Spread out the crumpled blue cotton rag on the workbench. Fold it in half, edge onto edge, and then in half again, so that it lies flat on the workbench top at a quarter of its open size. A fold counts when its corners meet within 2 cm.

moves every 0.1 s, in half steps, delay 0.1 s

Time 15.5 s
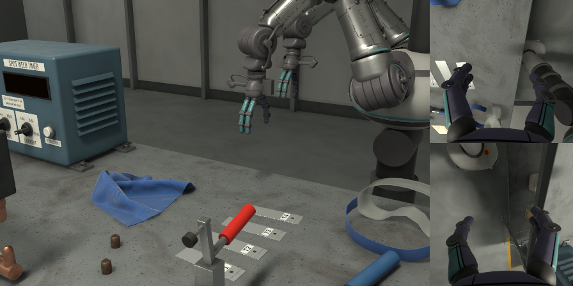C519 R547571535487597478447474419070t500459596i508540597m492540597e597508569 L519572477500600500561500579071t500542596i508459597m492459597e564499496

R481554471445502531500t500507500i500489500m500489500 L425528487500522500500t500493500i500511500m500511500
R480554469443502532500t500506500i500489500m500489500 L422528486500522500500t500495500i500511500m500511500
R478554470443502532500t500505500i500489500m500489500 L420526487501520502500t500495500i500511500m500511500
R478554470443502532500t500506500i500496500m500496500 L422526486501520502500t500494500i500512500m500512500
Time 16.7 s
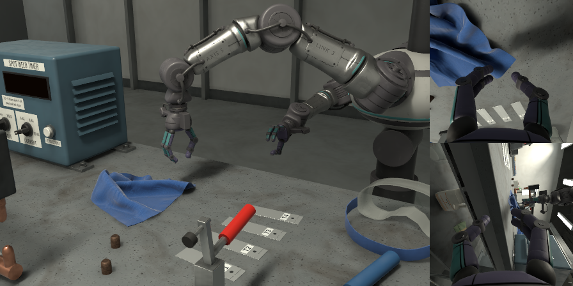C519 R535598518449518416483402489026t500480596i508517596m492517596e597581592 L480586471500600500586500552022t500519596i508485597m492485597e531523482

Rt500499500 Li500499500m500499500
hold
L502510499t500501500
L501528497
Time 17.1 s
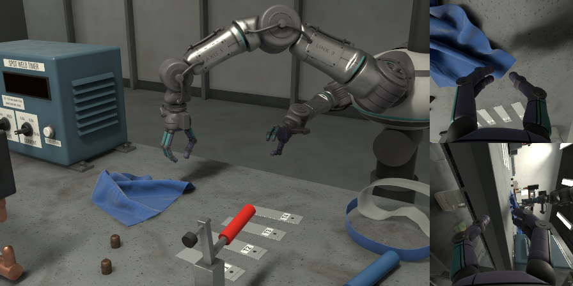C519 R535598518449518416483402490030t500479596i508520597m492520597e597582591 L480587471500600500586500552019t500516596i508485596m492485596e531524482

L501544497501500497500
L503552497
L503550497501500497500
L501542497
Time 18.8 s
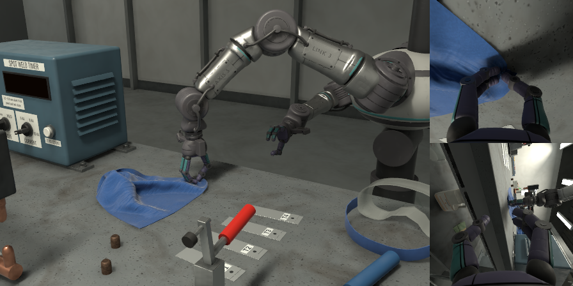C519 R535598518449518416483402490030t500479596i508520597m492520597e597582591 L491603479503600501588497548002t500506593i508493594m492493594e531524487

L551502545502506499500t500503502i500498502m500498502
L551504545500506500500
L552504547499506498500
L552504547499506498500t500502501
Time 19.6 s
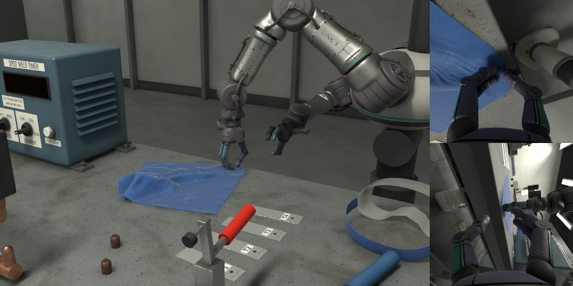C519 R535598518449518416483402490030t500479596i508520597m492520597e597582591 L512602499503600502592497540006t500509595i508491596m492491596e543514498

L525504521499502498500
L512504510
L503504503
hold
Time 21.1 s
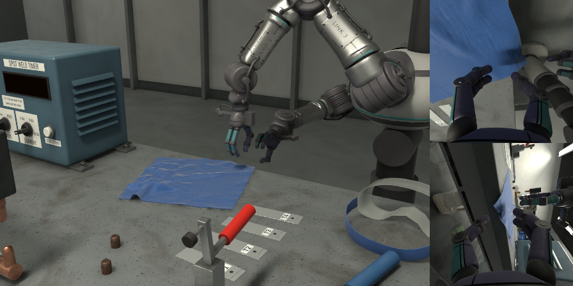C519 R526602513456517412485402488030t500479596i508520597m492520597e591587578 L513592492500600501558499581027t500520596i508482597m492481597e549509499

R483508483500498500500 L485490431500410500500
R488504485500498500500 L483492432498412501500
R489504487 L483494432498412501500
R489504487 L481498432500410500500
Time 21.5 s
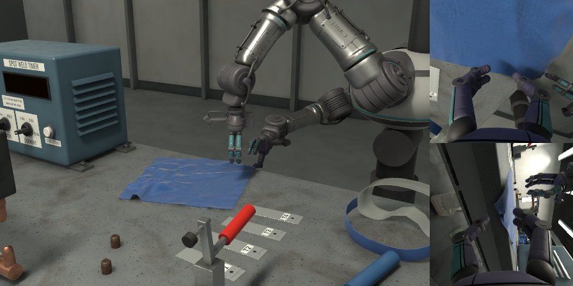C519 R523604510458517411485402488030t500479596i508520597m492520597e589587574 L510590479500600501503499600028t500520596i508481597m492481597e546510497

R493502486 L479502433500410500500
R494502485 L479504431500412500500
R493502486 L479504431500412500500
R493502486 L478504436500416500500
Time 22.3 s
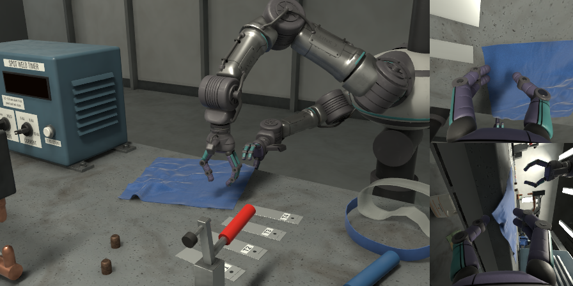C519 R519605503458517411485402488030t500479596i508520597m492520597e586587565 L501591450499600500405499530028t500520596i508481597m492481597e532522487

R499500498
hold
hold
Rt500502500i500498500m500498500 L503518501501500502500e493512505
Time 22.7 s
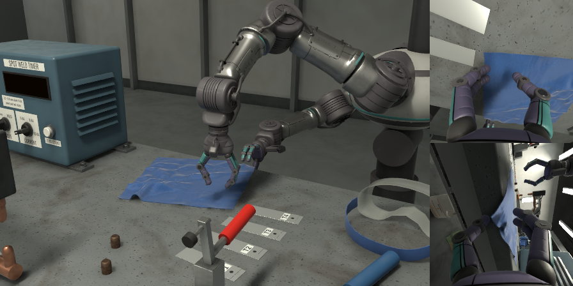C519 R519606503458517411485402488030t500479596i508520597m492520597e585587565 L500592449499600500403499524028t500520596i508481597m492481597e532523486

Rt500505500i500495500m500495500 L503536503501498502500e490518502
L503542503501498502500
Rt500505500i500495500m500495500 L503538503501498504500
Rt500505500i500495500m500495500 L504530500
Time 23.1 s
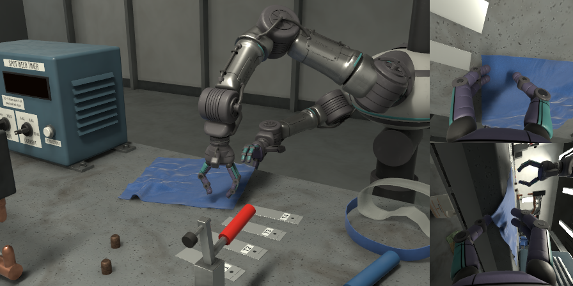C519 R519606503458517411485402488022t500483596i508516597m492516597e585587565 L501599449498600501403498523028t500520596i508481597m492481597e530526486

Rt500505500i500495500m500495500 L503520501
Rt500505500i500495500m500495500 L500510500
Rt500505500i500495500m500495500 L500506500
Rt500505500i500495500m500495500 Lm500500501
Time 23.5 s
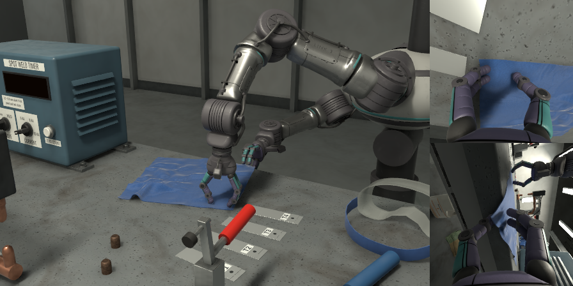C519 R519606503458517411485402488012t500488596i508511597m492511597e585587565 L501602449497600501403497523028t500520596i508481596m492481596e530527485

Rt500505500i500495500m500495500 Li500499501
Rt500505500i500495500m500495500 Lm500499501
Rt500505500i500495500m500495500 Lt500497500i500502501m500502501
Rt500505500i500495500m500494500 L498504501t500495500i500504501m500504501
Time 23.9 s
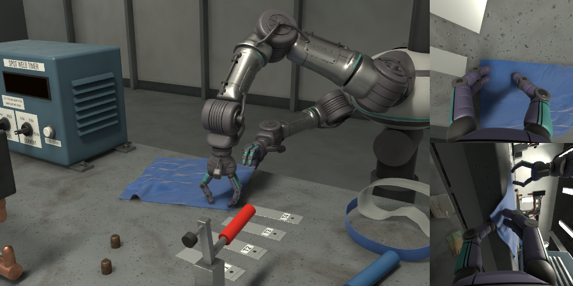C519 R519606503458517411485402488001t500494596i508506597m492506597e586587565 L501602449497600501403497523028t500520596i508481596m492481596e529527485

Rt500505500i500494500m500494500
Rt500506499i500493499m500493499 L498504501t500495500i500504500m500504500
Rt500505497i500495497m500494497 Lt500496500i500504500m500504500
Rt500512494i500490495m500489495 Lt500496500i500504500m500504500
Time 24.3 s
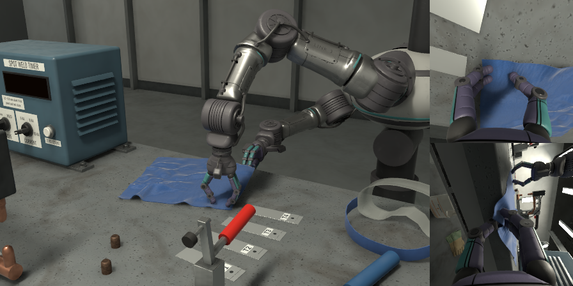C519 R519606503458517411485402488000t500496598i508503599m492503599e586587565 L501602450497600501403497523018t500515596i508485596m492485596e530527485

Rt500517490i500486492m500486492 Lt500496500
Rt500518490i500485493m500485493 Lt500496500i500503501m500503501
Ri500486493 Lt500496500i500503501m500503501
Lt500496500i500503501m500503501
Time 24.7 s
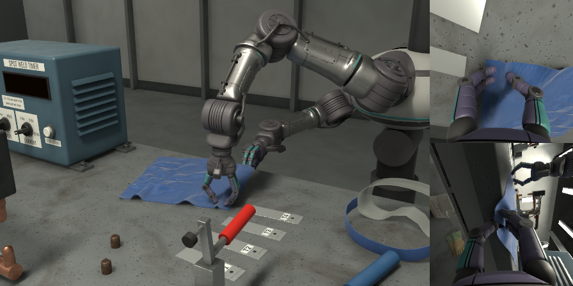C519 R519605503458517411485402488000t500498597i508501597m492503598e586587565 L501602450497600501403497523010t500510596i508489596m492488596e530527485

Rm500486492 Lt500496500i500504500m500504500
Lt500495500i500504500m500504500
Lt500495500i500504500m500504500
L500504500t500495500i500503501m500503501
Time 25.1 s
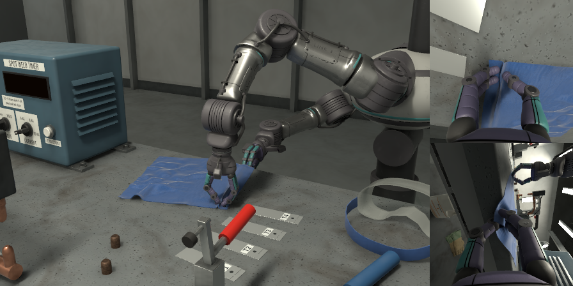C519 R519605503458517411485402488000t500498597i508501597m492502598e586587565 L501602450497600501403497523002t500506596i508493596m492492596e530527485

Lt500495500i500504501m500504501
Lt500500499m500504500
Lt500500499i500505500m500506500
Li500506500m500506500
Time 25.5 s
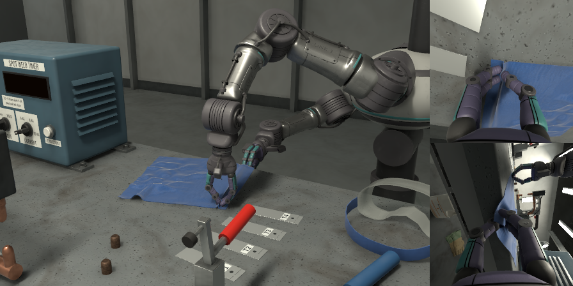C519 R519605503458517411485402488000t500498597i508501597m492503598e586587565 L501602450497600501403497523000t500506597i508496597m492496597e530527485

L497504499i500501500m500506500
L497504499t500496498i500502499m500502499
Lt500490496i500506497m500506497
Lt500485493i500510495m500509495
Lt500483491i500512494m500511494
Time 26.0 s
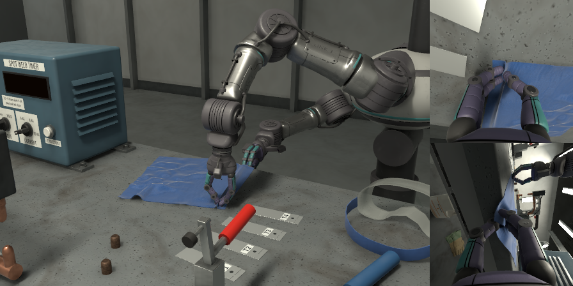C519 R519605503458517411485402488000t500498597i508501597m492502598e586587565 L501602450497600501403497523000t500505596i508498597m492499597e530527485

hold
L500506500
hold
L499504498
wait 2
R499490496498500494500 L501496497499500498500
R500480496494502485500 L500486496499502498500
R502468495492506478500 L499474496499502498500
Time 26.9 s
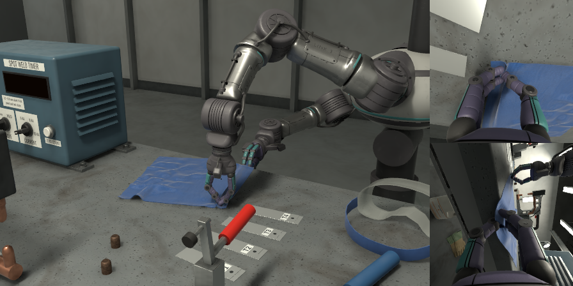C519 R519604502458517411482402490000t500498597i508501597m492502598e585586565 L501601449497600501403497523000t500505596i508498597m492499597e530527486

R504460494488508473500t500515491 L501466497499504496500
R505460492487508471500 L500464496499504496500
R507460489489508470500 L498464494499504496500
R510460486488508468500 L499464492499506498500
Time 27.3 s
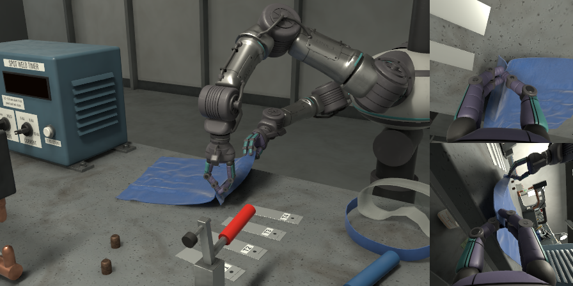C519 R519596501457519412461408499000t500498597i508501597m492502598e583581570 L501594448500600500403500526000t500505596i508498597m492499597e531524486

R511462483486510469500 L500466489500508500500
R514462480487510471500 L500468489500508500500
R513462478487510471500 L500468489500508500500
R511464479489510470500 L500468489500510500500
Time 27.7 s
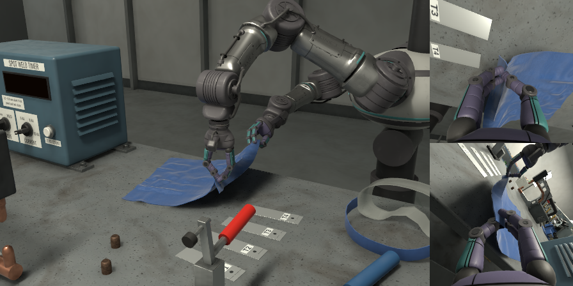C519 R522588497455521413442420511000t500498597i508501597m492502597e580571573 L501587446500600500405500531000t500505596i508498597m492499597e533521485

R512464481489510470500 L500468487500510500500
R514464480487512471500 L500468487500508500500
R514464480487512471500m500487493 L500468487500508500500
R512462481489510470500 L500468489500508500500
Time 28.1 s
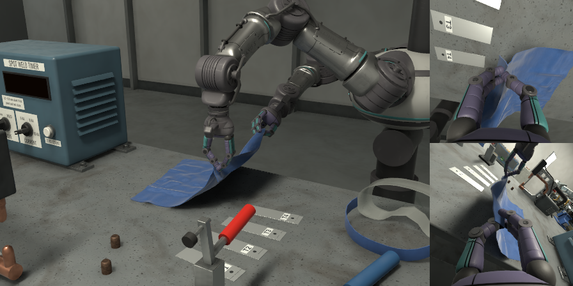C519 R524580492453523415427436523000t500498596i508501597m492501597e577559573 L501580444500600500407500537000t500505596i508498597m492499597e534518484

R512462481489510470500 L500468489500508500500
R513458478489510470500 L500464487500510500500
R514452475487512471500 L499458485500510500500
R517442472487512471500 L498450484500514500500
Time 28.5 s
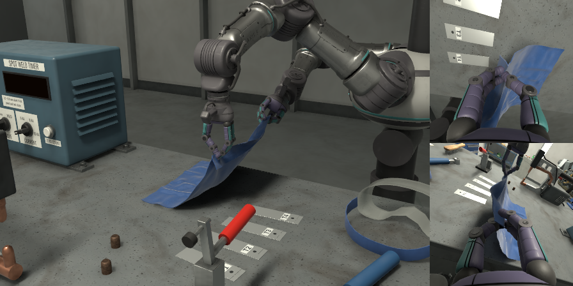C519 R527570487452527417416460536000t500498596i508501597m492500597e576543568 L500571441500600500410500544000t500505596i508498597m492499597e536515481

R519434471487512471500 L498442484500518500500
R519428470490514472500 L500438483500518500500
R518428468490514472500 L500438483500518500500
R519432470488512473500 L498440484500518500500
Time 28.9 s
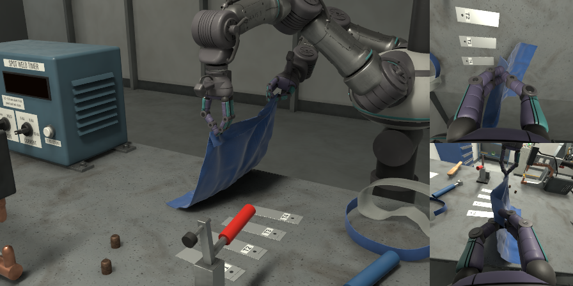C519 R531555481450531419414482547000t500498596i508501597m492500597e580525561 L500558437500600499417500556000t500504596i508498597m492499597e539511476

R517436472488512474500 L498444484500516500500
R513450478492510479500 L500456487500512500500
R510466486495506487500 L501470491500508500500
R506482493 L501484497
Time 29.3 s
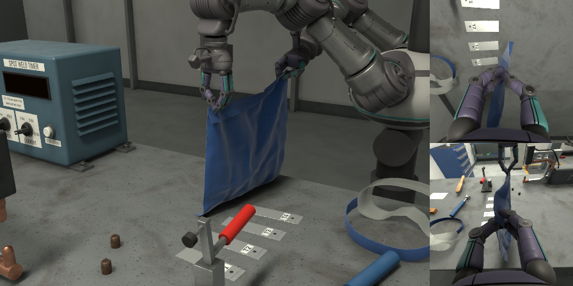C519 R534544476449534421416499554000t500498596i508501597m492500597e587514554 L500549434500600500423500564000t500504596i508498597m492499597e541510471

R501492497497502499500 L500494500
R500498500
R500500500500500500500
hold
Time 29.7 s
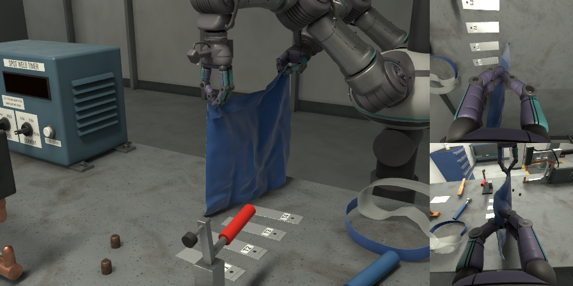C519 R534543475449534421416500555000t500498596i508501597m492500597e587514553 L500548434500600499423501564000t500504596i508498597m492499597e541510471

hold
hold
hold
hold
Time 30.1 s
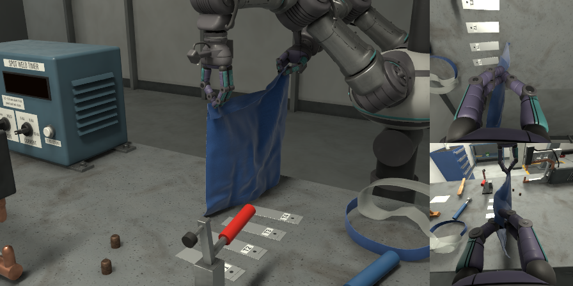C519 R534544475449534421416500554000t500498596i508501597m492500597e587514553 L500548434500600499423501564000t500504596i508498597m492499597e541510471

hold
hold
hold
hold
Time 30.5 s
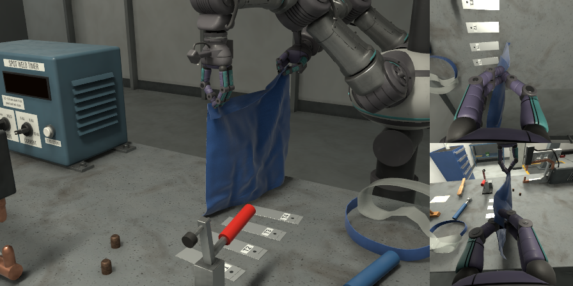C519 R534544475449534421416500554000t500498596i508501597m492500597e587514553 L500548434500600499423501564000t500504596i508498597m492499597e541510471

hold
hold
hold
hold
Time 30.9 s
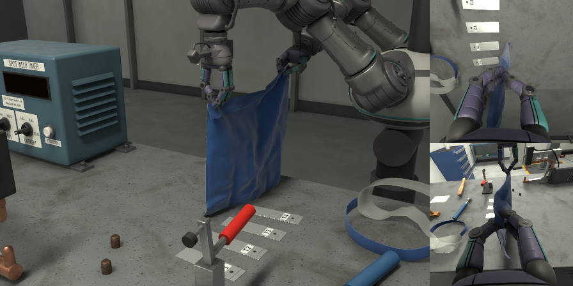C519 R534544475449534421416500554000t500498596i508501597m492500597e587514553 L500548434500600499423501564000t500504596i508498597m492499597e541510471

hold
hold
hold
hold
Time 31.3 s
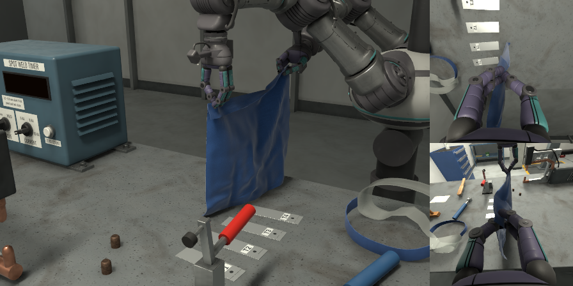C519 R534544475449534421416500554000t500498596i508501597m492500597e587514553 L500548434500600499423501564000t500504596i508498597m492499597e541510471

R512498493500498500500 L510498492
R522496485 L522496483
R525496480502496499500 L527494479
R522500483501496497500 L520500484503502501500
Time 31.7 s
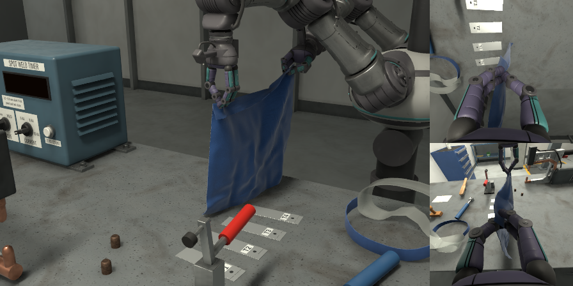C519 R537543473450534421415499553000t500498596i508501597m492500597e588513553 L503548432500600499423501564000t500504596i508498597m492499597e542509471

R496514506496506495500 L493514505
R468530529493516492500 L468530529500500500500e477520519
R446540545490520491500 L446538545
R439544553490522491500 L437544553
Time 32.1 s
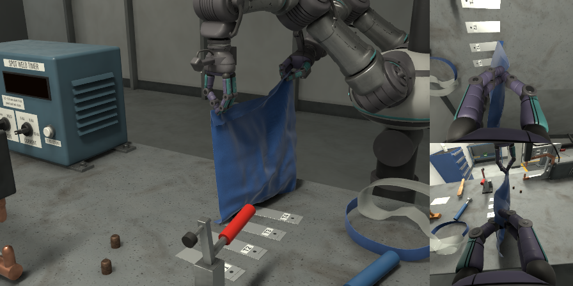C519 R534547476446534423419505559000t500498596i508501597m492500597e586515554 L499552434500600500424500564000t500504596i508498597m492499597e541510472

R437546553492522490500 L435546554
R439548553492520490500 L437548553
R442554549490522491500 L442554549500500504500
R446562545488522492500 L447560547500500511500
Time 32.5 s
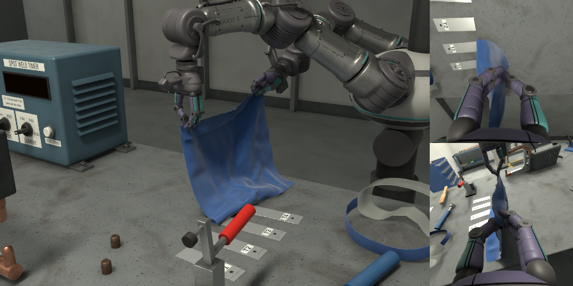C519 R520558488437533430430515570000t500498596i508501597m492500597e580525560 L485562446500600500424500565000t500504596i508498597m492499597e533519475

R453568541488522492500 L452564543499500515500
R455574540489522493500 L455570540498500518500
R454576538489520493500 L456572538498500518500
R456574538487520494500 L456572538498500518500
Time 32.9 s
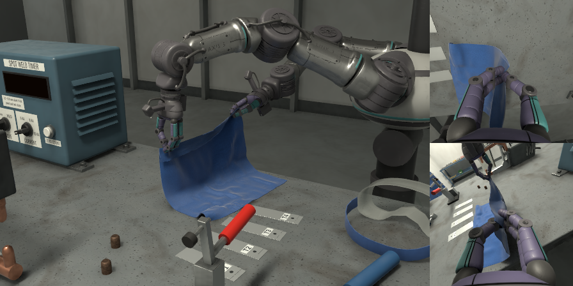C519 R510573497428531438444525579000t500498596i508501597m492500597e575542564 L475577455488599499424492565000t500504596i508498597m492499597e529526480

R458572537487522494500 L456570538499500520500
R458570535489522493500 L458566537499500520500
R461562532490518495500 L463556533499500520500
R466552528492516496500 L468546529501500519500
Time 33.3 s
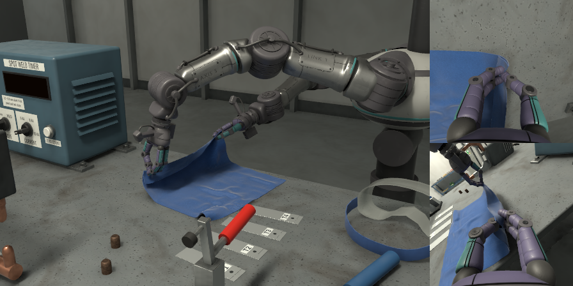C519 R499591506420529448459536584000t500498596i508501597m492500597e575563562 L464594464473596498426481565000t500504596i508498597m492499597e526537484

R472544523493516498500 L471534526501500519500
R475536520494514500500 L475528520500500517500
R482528515496510500500 L482520515500500513500
R489518511497506499500e507526478 L487514511501500508500
